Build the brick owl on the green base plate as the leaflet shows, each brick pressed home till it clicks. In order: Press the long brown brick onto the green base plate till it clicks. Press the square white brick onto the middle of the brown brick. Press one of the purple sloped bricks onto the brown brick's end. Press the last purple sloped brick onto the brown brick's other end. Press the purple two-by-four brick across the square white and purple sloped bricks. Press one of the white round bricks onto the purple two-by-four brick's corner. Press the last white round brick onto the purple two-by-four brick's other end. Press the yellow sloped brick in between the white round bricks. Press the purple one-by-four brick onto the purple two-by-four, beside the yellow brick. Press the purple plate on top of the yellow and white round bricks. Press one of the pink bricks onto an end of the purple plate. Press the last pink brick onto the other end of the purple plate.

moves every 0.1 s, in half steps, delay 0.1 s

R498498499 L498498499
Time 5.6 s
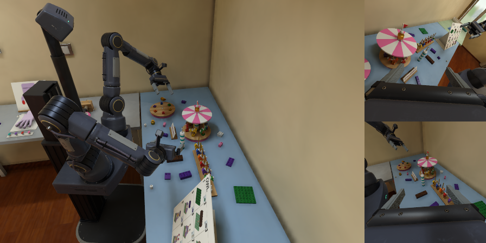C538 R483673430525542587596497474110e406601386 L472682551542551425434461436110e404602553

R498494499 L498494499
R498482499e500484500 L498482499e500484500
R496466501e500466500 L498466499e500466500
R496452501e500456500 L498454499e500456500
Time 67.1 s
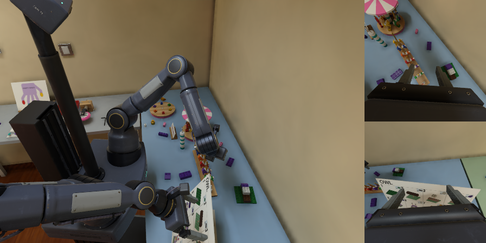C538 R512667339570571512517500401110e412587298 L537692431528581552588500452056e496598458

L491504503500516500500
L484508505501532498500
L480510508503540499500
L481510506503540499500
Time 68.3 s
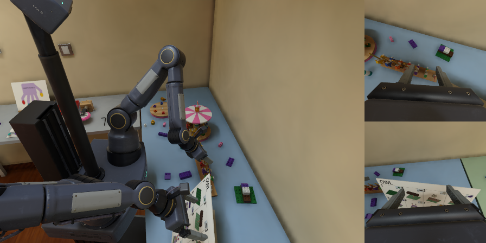C538 R512667339570571512517500401110e412587298 L528699433559578521533500406056e487592468

L478512503501540498500
L476512503499540497500
L476512503499540497500
L476510503499540497500
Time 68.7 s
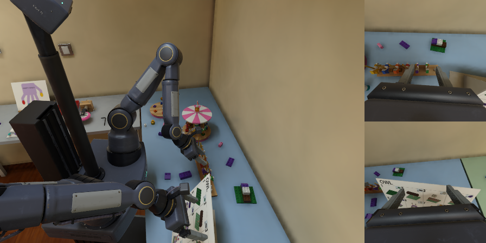C538 R512667339570571512517500401110e412587298 L523702433563577502504500400056e485592475

L476510503501542498500
L474512502501542498500
L475512500499540496500
L474510502499540497500
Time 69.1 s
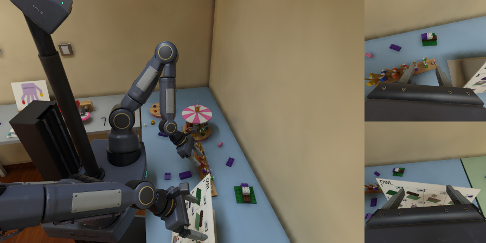C538 R512667339570571512517500401110e412587298 L518704434563576484475500403056e482593483

L474510502499540497500
L472510501499542497500
L472512501497542497500
L474512502499540497500
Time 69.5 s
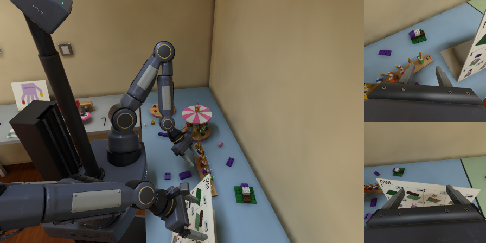C538 R512667339570571512517500401110e412587298 L513707434556575466448500415056e477596494

L472512501498540499500
L470510501498540499500
L470510503497542497500
L470510503497542497500
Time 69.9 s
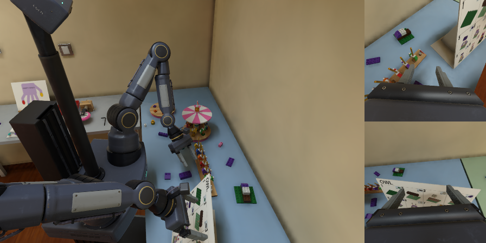C538 R512667340570571512517500401110e412587298 L507710434545574450426500433056e470601505

L471512505496540499500
L469512505498540499500
L469512505498540499500
L471512505498540499500
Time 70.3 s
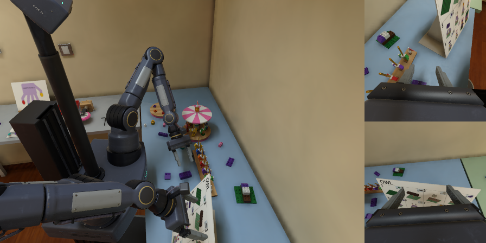C538 R512667340570571512517500401110e412587298 L501712435529573438409500458056e461612519

L471512505498540499500
L469512505498542499500
L467512504496540499500
L461518509496538499500
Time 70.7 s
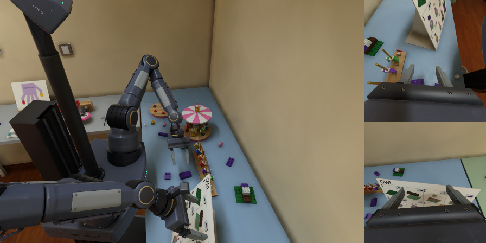C538 R512667340570571512517500401110e412587298 L495715437510572431401500486056e453626528

L442536517498524499500
L424556526e455538517
L425566524e455542515
L443568519e468544513
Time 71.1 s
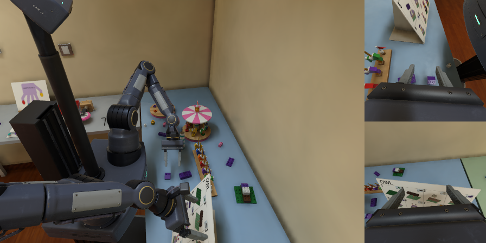C538 R512667340570571512517500401110e412587298 L483724441500570429400500500056e446635532

L470560509e494542506
L488552505e505540504
L498530499
L500512500
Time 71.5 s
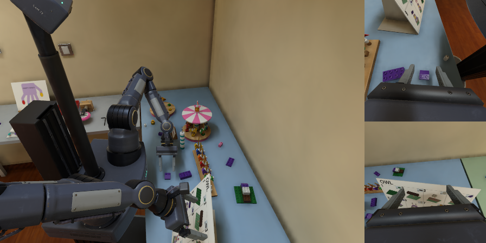C538 R512667340570571512517500401110e412587298 L477736442500570429400500500056e443645534

hold
hold
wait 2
R497500497 L501498498
hold
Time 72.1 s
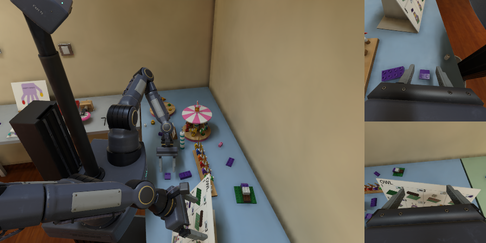C538 R512666340570571512517500401110e412587298 L478736442500571429400500500056e443646534

hold
hold
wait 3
L499516497
L497532497
